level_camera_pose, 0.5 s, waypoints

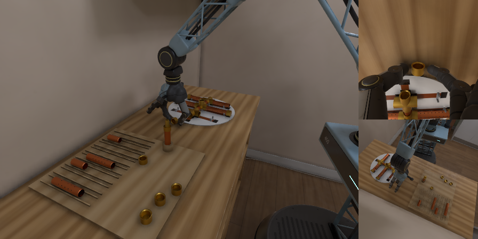R -19 412 784, 2 99 11, -81 -4 58, 39, tips 0 -32 176, 30 124 157, 0 30 178, -30 124 157. Base. Camera 437, 0 47 88, 100 -1 0
R495603446502599511419496558039t500500500i500500500m500500500r500500500 B500500500

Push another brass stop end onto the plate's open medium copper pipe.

R495603446502599511419496558011t500509500m500489500r500500501
